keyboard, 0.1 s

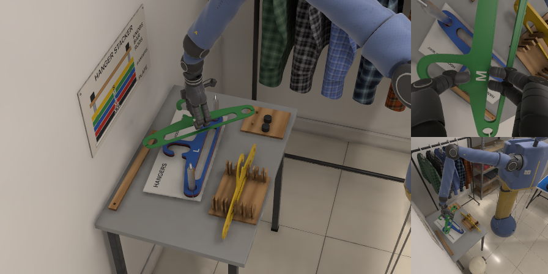R -83 1545 1642, 1 100 1, 41 0 -91, 35, tips 0 -30 159, 15 28 160, -15 28 160. Base. Camera 2504, -2 71 71, 100 3 0

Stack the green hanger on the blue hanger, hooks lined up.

> a1 s1 q8 x14
